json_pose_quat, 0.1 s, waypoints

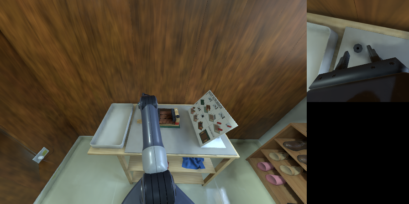R 666 -443 849, 51 -16 -85, -30 -95 0, 56. Base. Camera 1 89 1566, 54 -58 -61, -73 -68 0
{"arm": {"position": [0.666, -0.443, 0.849], "rotation": [0.041, 0.950, -0.148, 0.273], "gripper": 0.056}, "base": [0.000, 0.000, 0.000]}

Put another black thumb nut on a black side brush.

{"arm": {"position": [0.671, -0.445, 0.837], "rotation": [0.038, 0.951, -0.140, 0.273]}}
